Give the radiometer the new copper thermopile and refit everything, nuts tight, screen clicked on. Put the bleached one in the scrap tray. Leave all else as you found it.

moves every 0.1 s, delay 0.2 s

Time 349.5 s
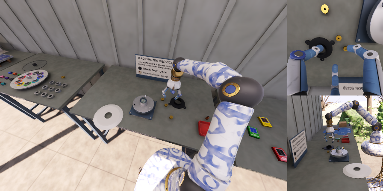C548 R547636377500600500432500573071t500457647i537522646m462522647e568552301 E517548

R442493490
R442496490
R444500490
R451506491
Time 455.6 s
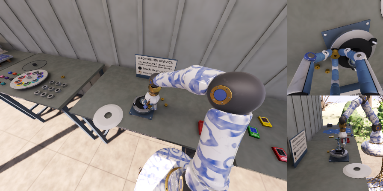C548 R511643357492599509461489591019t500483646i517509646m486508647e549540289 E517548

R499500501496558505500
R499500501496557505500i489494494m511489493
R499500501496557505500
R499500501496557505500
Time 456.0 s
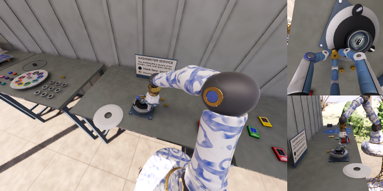C548 R511644357492599509534494594019t500482647i516509646m486507646e544539288 E517548

R499500501496558505500
R499500501496558505500
R498500501496557505500i491492495m513491493
R499500501496557505500
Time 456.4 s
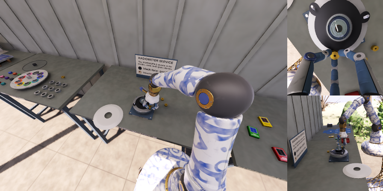C548 R511644357492599509597506525019t500482647i515509646m485507647e540539287 E517548

R499499501496558505500
R499499502496553504500
R499499502498533502500
R499499502500512501500t500513494i492492495
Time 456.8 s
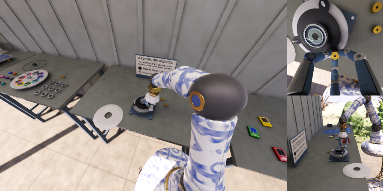C548 R511644357492599509581512442019t500482647i515509646m485508647e536538285 E517548

hold
hold
R500500500500500500500
hold
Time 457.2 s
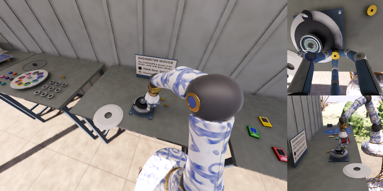C548 R511644357492599509559512420019t500483647i516509646m485508647e535538285 E517548

hold
hold
R500500500500500500500
hold
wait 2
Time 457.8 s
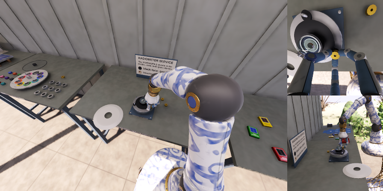C548 R511644356492599508559512420019t500483647i516509645m485508647e535538285 E517548

Rt499512494i493493496m511490493
R500499501501497500500t500506497i496496498m505495497
R500499502501493500500t500499500i499500500m500500501
R500498502502483499500i501500500m499501500
R500497502503471498500t500498500i502500500m499501500
R500498501503457497500t500498500i502500500m499501499
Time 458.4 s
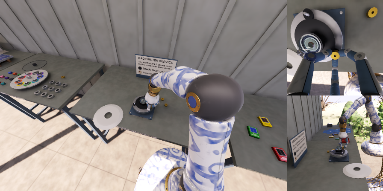C548 R511644357492599509565512425021t500482647i516511646m484509648e535538285 E517548

R500497500504446496500t500496500i503502500m499501499
R500498500505441495500t500496500m498502499
R501498500505440495500i501500500
R500499500504441495500i499499500
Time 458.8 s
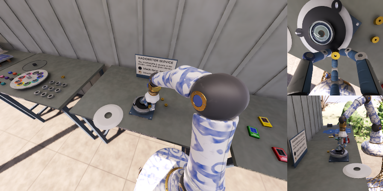C548 R511643357492599509595511472026t500480647i518510646m481510647e537538285 E517548

R500499499504441495500i500499500m499501500
R500500499505440495500i501500501
R501500500505441496500i501501501
R501500500504441495500
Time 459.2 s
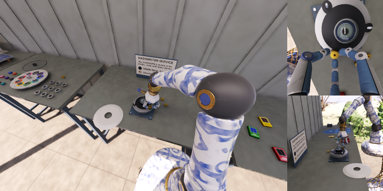C548 R511642357492599509574500567030t500477647i519510646m480511647e541538286 E517548

R500500500504440495500
R500500500504441495500
R500500500505441495500e514503505
R500500500505441495500
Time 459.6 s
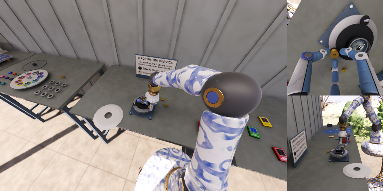C548 R511642357492599509495491599031t500477647i520511647m479512647e545539287 E517548

R500500500504441495500
R500500500504441495500i501500500
R500500500504441496500
R501500500504440495500
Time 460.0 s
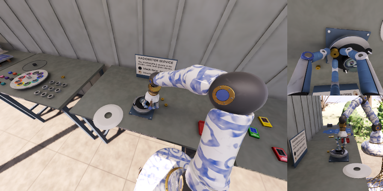C548 R511642357492599509426488566031t500477647i520511647m479512647e550540289 E517548

R500500500505441495500
R500501500505441495500
R500502500504441495500
R500503500504441495500e521512511
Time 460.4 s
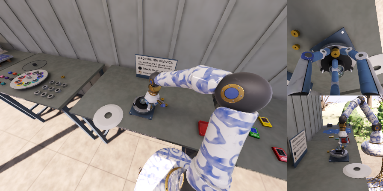C548 R511642357492599509404495472031t500477647i521511647m480511647e557542292 E517548

R500503500505441496500
R500502499505441496500
R500502500504444495500
R500502500503465497500
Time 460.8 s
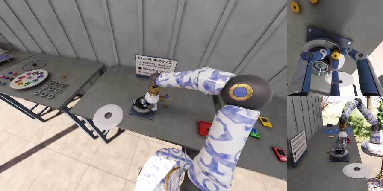C548 R511643357492599509460505408031t500477647i521511647m479511647e565547296 E517548

R500501500
R500500499500498500500
hold
hold
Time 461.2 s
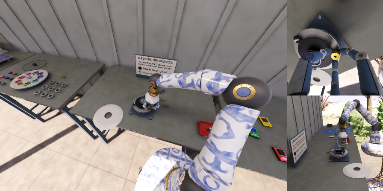C548 R511644357492599509502509400031t500477647i521511647m479511647e570550298 E517548

R500500500500503500500t500504500i497499500m503499500
R500500500500507501500t500506500i492496500m507496500
R500500500499516501500t500506500i495498500m509495500
R500499500497528502500t500506500i495497500m505497500
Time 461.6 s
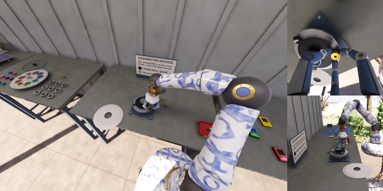C548 R511644357492599509500509400029t500478647i520511647m480511647e570550298 E517548

R500499500496543504500t500502499i497499499m502499499
R500500501496554505500t500506497i490496495m508495495
R500500500496558504500t500510494i483492491m514490491
R499499500495560504500t500512494i480491489m517488490
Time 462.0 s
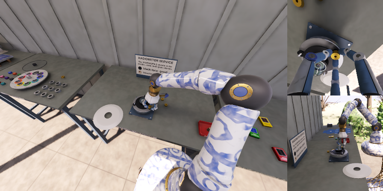C548 R511644357491599509451503413022t500483647i518509648m484511648e566548296 E517548

R499499500495560505500
R499499501496560505500
R499498501496560505500
R499498501496559505500i480493490m515489491
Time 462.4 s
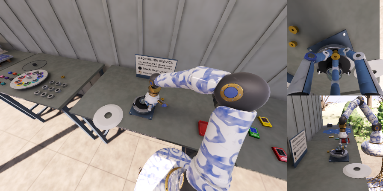C548 R511644357492599509402494483019t500484646i517507647m485510647e557543293 E517548

R499499501496559505500
R499499501496559505500
R499498501495560506500
R499498502495559506500
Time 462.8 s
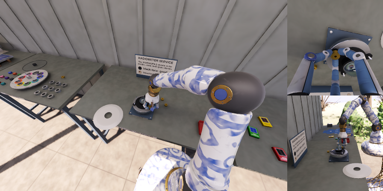C548 R511644357492599509426488566019t500484646i517507647m486509647e550541290 E517548

R500499502496560505500e492498497
R500499501496559505500i480495490m515491491
R500499501496559505500
R500499501496560505500
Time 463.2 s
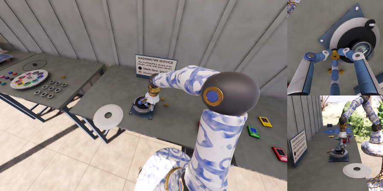C548 R511644357492599509506492599019t500483646i516507647m485508647e545539289 E517548

R500499501496559505500
R500499501496559505500
R500499501496559505500
R500499500496559505500t500513494i483493491m517493492
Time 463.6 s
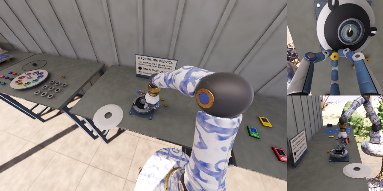C548 R511644357492599509575500567019t500483646i515508647m484508646e541539287 E517548

R500498500496560505500
R500498500495560505500
R500499500496559505500
R500499500496555505500
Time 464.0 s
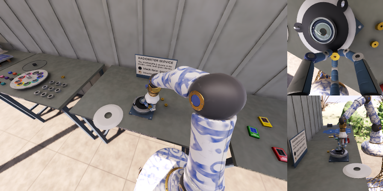C548 R511644357492599509596510473018t500484646i514508647m484508646e537538286 E517548

R500498500498535503500
R499499500499512501500
R499499500500502500500i483492490
Rm518491490
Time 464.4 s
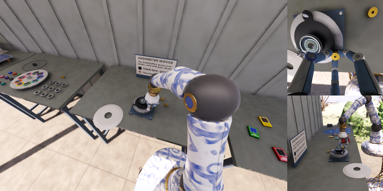C548 R511644357492599509560512421018t500484646i514508647m484509647e533538285 E517548

Rm517491491
Rt500508496i487493493m513493494
R500498500501497500500t500503499i495498498m505498498
R500498500501494500500t500499500i501500500m499500500
R499497500501483499500t500499500i501500500m499501500
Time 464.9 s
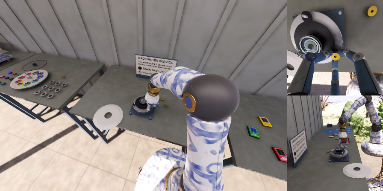C548 R511644357492599509559512420018t500484646i515509647m484509647e533539285 E517548

R499497499502471498500t500498500i501500500m499501500
R500497499503458497500t500498500i502501500m499501500
R501497500504447495500t500495500i504502500m497502500
R501498500505441495500t500495500i505502499
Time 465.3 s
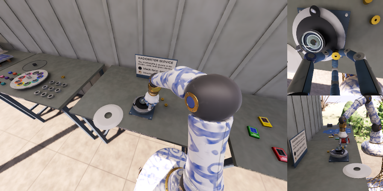C548 R511643357492599509577512438023t500483647i517510647m482510647e534538285 E517548

R501498500505440495500i503501499m498502499
R501499500504441495500m500500499
R500499500504440495500e513501504
R500500500504441496500
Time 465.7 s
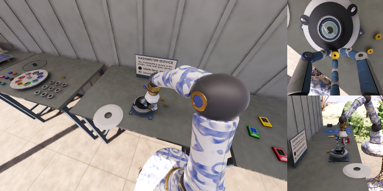C548 R511642357492599509600507506030t500478647i520512647m479512647e538538285 E517548

R501500500504442496500
R500500500505441495500
R500500500505441495500
R500500500504440495500
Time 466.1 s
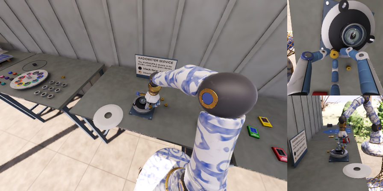C548 R511642357492599509549496587031t500477647i521512646m479512646e543539287 E517548

R500500500504440495500
R500500500505440496500
R500500499504441496500
R500500500504442495500
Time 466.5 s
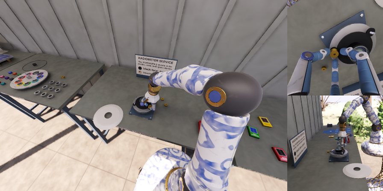C548 R511642357492599509463489592031t500477647i521512646m479512646e547539288 E517548

R500500501505441495500
R501501500505441495500
R501502499505441495500e518507508
R500502500504441495500
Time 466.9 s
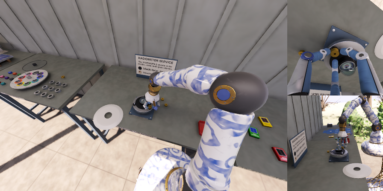C548 R511642357492599509405490528031t500477647i521512646m479512646e552541290 E517548

R500502500504441495500
R500503500505440495500
R500503500505445496500
R500502500503466498500
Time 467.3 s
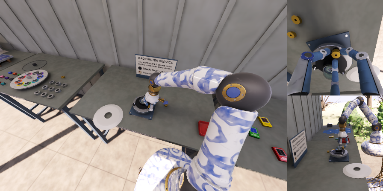C548 R511643357492599509418498443031t500477647i521512646m480511646e560544293 E517548

R500500500501488499500
hold
R500500500500500500500
hold
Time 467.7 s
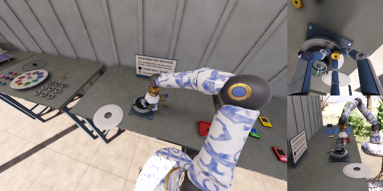C548 R511644357492599509458505409031t500477647i521512646m480511646e564547296 E517548

hold
R500499500500502500500t500503500i498499500m502499500
R500499500499506500500t500508500i493496500m507496500
R500500500498517501500t500501500i499500500m501500500
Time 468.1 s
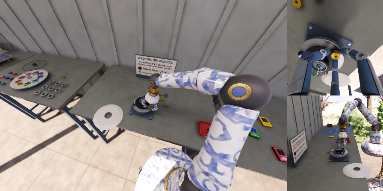C548 R511644357492599509458505409031t500477647i521512646m480511646e564547296 E517548

R500500499498529502500t500505498i493496497m507496497
R500500499497542504500t500508496i488494494m511494494
R500500500496553505500t500512494i484491492m515491492
R500499500495558505500
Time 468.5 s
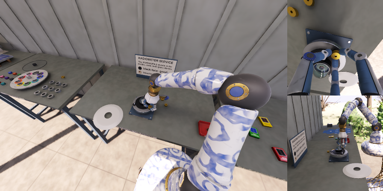C548 R511644357492599509442502418024t500481647i518510647m483510646e562545295 E517548

R500499500495559505500i485493493
R500499500495559504500
R499499500496559504500i484494492m512492493
R499499501496560505500
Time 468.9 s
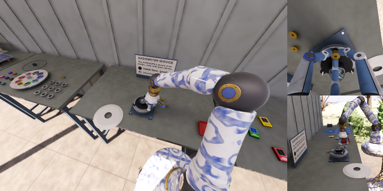C548 R511644357491599509400492494019t500483645i517507646m486509645e555542292 E517548

R499499501496560505500
R499499501495559505500
R499499501496559505500
R499499501496559505500
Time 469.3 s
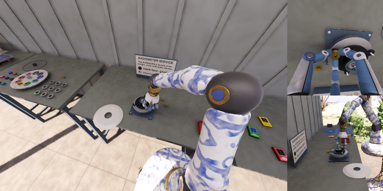C548 R511644357492599509434488574019t500483645i517507646m486509645e548540289 E517548

R499499501496560505500i484496492m511492494
R499499501496560506500
R499499501496559505500
R500499501496559505500
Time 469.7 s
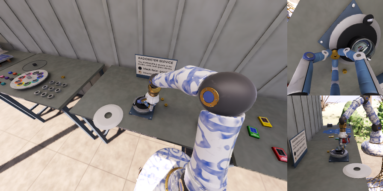C548 R511644357493599508517493598019t500482645i516507646m486508645e543539288 E517548

R500499501496560505500
R500499501496559505500
R500499501496559505500i487494492m513495494e495500498
R500499501496560505500
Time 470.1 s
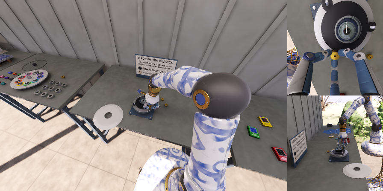C548 R511644357492599509587503549019t500482645i515508646m485507645e539539286 E517548

R500499501496560505500
R500499501496559505500
R500499501496555505500i487492493
R500499501498534503500
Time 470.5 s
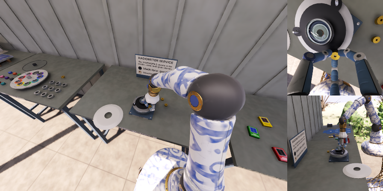C548 R511644357492599509592511462019t500483645i515509645m485508645e535538285 E517548

R500499501499513501500
R500499501500502500500
hold
Rt500507497i489494495m510494495
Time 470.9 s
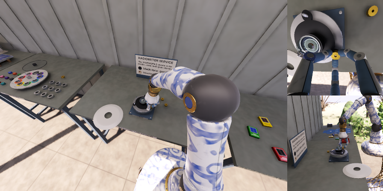C548 R511644357492599509560512421019t500483645i516508645m485509645e533538285 E517548

R500499500501497500500t500502499i496498498m503498498
R500498500501493499500t500499500i501500500m499500500
R501498500501483498500t500499500i501500500m499501500
R501497500502471498500t500498500i502500500m499501500
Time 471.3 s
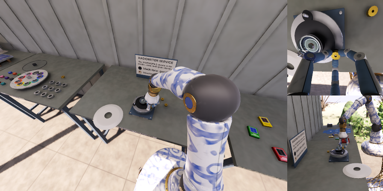C548 R511644357492599509561512422020t500483646i516509646m484509645e533538285 E517548

R501497500503458497500t500498500
R500497500504448496500
R500498500505443495500
R500498500505442495500
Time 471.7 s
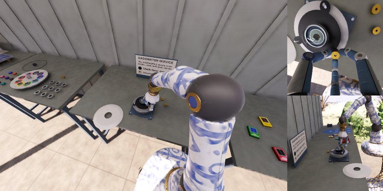C548 R511643357492599509591511461025t500480646i518509646m482510646e535538285 E517548

R500499500504442495500
R500500500504443495500m501500499
R500500500504442496500t500499500i500501500
R501500500504443496500t500498500i501501500m499501500
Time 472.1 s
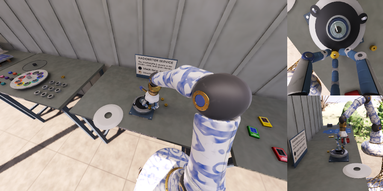C548 R511642357492599509589503545025t500480646i518509646m482510646e538538285 E517548

R501500500504442495500
R500500499504442495500i501501500m498501501
R500500500504442496500t500499501i501501501
R500500500505443496500t500499501i501501501m498500501e513502505
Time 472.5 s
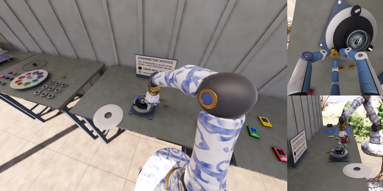C548 R511642357492599509523493597027t500478646i519510646m482511645e542538286 E517548

R500500500505442495500t500499501
R501500500505442495500m499500501
R500500500504442495500i500501500
R500500500504442495500
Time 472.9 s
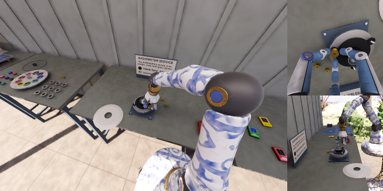C548 R511642357492599509451488586030t500477647i520511647m481511646e547539288 E517548

R500500500504443496500
R500500500504443496500
R501500500505443495500
R500500500505443495500
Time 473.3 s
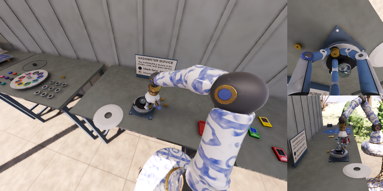C548 R511642357492599509401491506030t500477647i520512647m480511647e552541290 E517548

R500501500504443495500
R500502500504442495500e520510510
R500502500504442496500
R500502500505443496500
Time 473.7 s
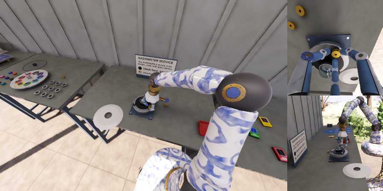C548 R511643357492599509431501428030t500477647i520512647m480511647e558543292 E517548

R500503500505443495500
R500503499504446495500
R500502500502466497500
R500500500501488500500
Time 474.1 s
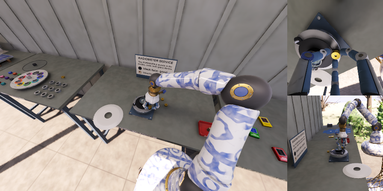C548 R511644357492599509509510401030t500477647i520512647m480511647e567548297 E517548

hold
hold
R501500500500503500500t500503500i497498500m503499500
R501501500500506500500t500505500i495497500m505497500
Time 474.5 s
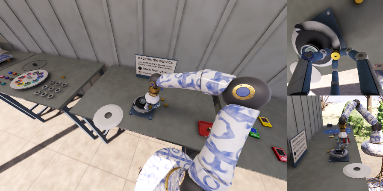C548 R511644357492599509529511405030t500477647i520512647m480511647e570551298 E517548

R500500500499516501500t500505500
R500500500497529502500t500505500i495497500m501500500
R500500500497542504500t500505500i495497500m500500499
R500500500496552504500t500504498i494496497m507496497
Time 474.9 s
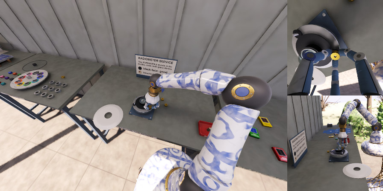C548 R511644357492599509512510401023t500482647i516510647m483510647e568550298 E517548

R499499500496555504500t500513493i481490489m520488489
R499499500496557505500t500522486i470486478m530482479
R499499500496558505500t500524485i466486475m532480476
R499498500495558505500m530480476
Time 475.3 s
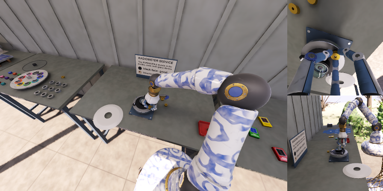C548 R511644357492599509448504414019t500484646i516506647m484510647e561545295 E517548

R499498501496558505500i466489476m529479476
R499498501496558505500m529478477
R498498501496557505500t500522487i465490476
R498498501496557505500
